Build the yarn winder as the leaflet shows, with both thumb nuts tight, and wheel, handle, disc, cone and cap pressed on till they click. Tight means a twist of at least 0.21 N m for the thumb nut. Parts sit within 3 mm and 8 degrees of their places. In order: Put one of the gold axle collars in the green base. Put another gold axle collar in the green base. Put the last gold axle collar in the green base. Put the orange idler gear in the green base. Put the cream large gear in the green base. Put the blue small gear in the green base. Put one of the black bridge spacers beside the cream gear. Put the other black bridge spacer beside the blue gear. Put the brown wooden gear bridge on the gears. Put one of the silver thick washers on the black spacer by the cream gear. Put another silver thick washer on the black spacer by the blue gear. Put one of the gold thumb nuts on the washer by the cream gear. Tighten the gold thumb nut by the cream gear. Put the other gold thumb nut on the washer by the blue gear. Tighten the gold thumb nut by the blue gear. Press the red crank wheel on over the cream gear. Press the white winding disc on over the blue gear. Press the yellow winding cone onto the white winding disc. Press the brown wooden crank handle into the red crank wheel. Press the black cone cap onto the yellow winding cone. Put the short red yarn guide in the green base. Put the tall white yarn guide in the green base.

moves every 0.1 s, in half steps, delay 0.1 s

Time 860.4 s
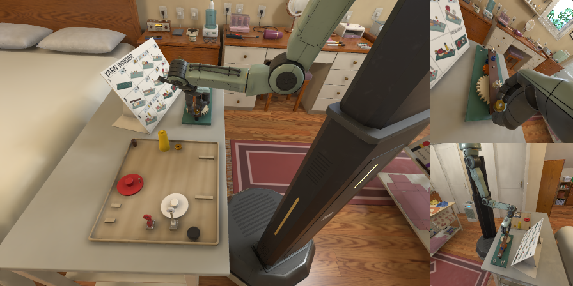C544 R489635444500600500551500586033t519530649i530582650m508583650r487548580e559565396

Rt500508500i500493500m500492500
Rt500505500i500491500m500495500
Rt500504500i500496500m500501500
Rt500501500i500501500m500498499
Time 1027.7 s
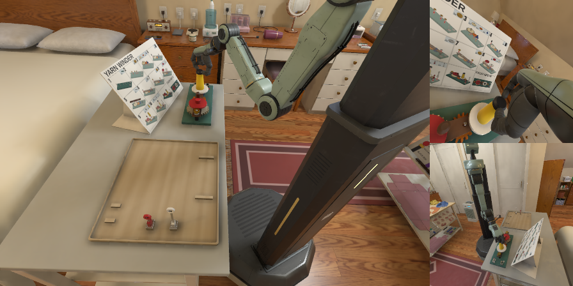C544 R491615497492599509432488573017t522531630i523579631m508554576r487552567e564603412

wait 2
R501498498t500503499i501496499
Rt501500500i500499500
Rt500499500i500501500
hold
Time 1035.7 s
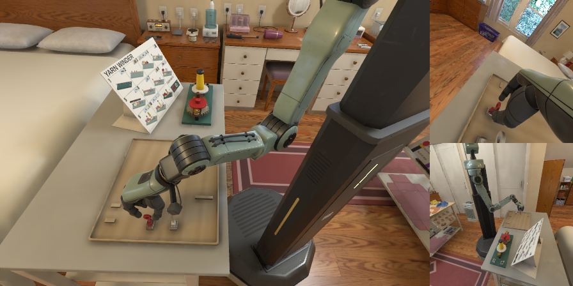C544 R461635318499600491401500512016t519532649i520581650m508552590r487548580e558603374

R502532501
R502536501
R500530500
R499522502
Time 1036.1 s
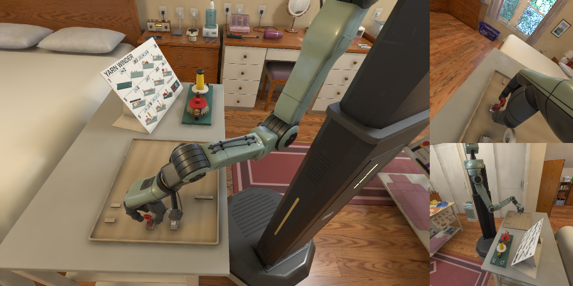C544 R461643318499600492401500512016t519531649i520581650m508552590r487548580e559604375

hold
R502504501
hold
Rt500506499i500496500
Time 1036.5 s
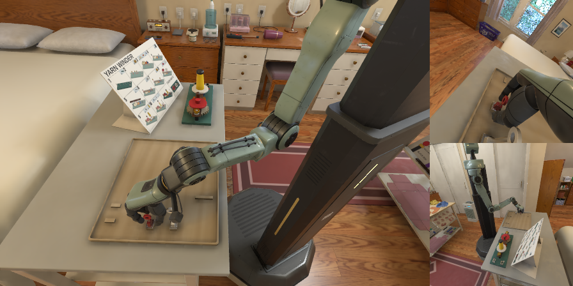C544 R461645319499600491401500512016t519531649i520581650m508552590r487548580e560604376

Rt500507499i500495500
Ri500495500
Rt500504500i501494500
R500498500t500503500i501495500
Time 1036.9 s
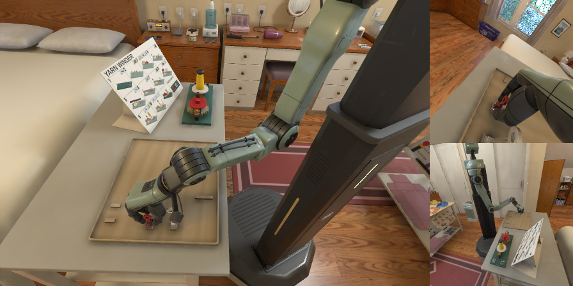C544 R461645318499600491401500512007t520538648i521576650m508552590r487548580e560604376

Rt500503500i501494500
Rt500504500i501495500
Rt500504500i500495500
Rt500504500i500495500
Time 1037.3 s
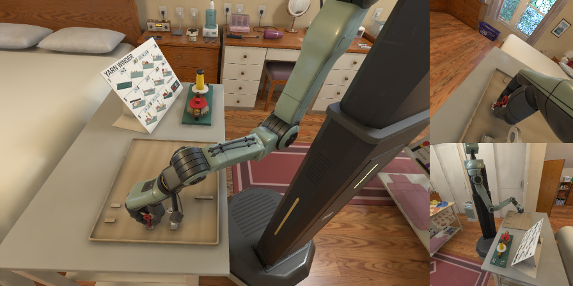C544 R461645318499600491401500512000t520542649i522569650m508552590r487548580e560604376

Rt500501499i500497499
Rt500506498i501493497m500500497r500500498
Rt501511496i502489495m500499496r500500496
R500498500t501513496i502488496
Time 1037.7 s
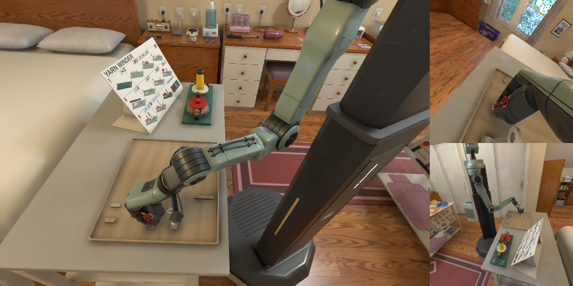C544 R461645318499600491401500512000t519542648i522567650m508552588r487548579e560604375

R500492500m500500496r500500496
R500486500m500500496r500500497
R500480500m500500496r500500497
R500476500500502500500m500500496r500501497
